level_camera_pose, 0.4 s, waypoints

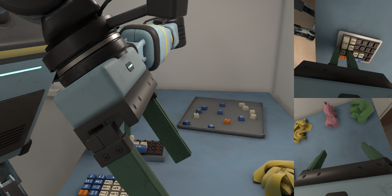R 26 153 261, 56 83 -9, -15 -1 -99, 110. L -64 328 733, 0 100 0, 99 0 -11, 23. Base. Camera 363, 0 28 96, 100 -1 0
R506538315556583491485499401110 L484582433500600500599500489023 B500500500

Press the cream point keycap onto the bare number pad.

L484580433
